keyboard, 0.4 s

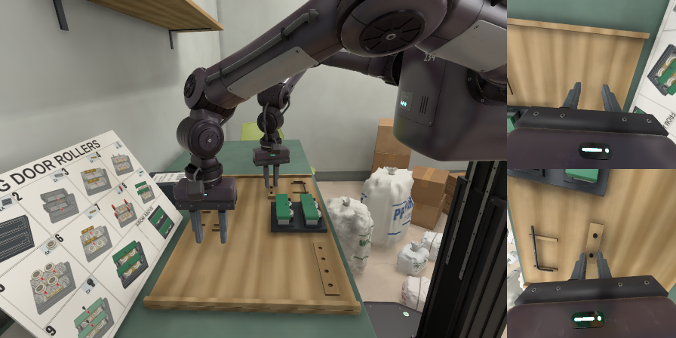R 46 362 793, 0 100 0, -98 0 -20, 19. L -98 318 446, 0 100 -1, -100 0 6, 40. Base. Camera 1221, -1 36 93, 100 4 0

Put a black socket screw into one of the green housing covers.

R> f4 x19
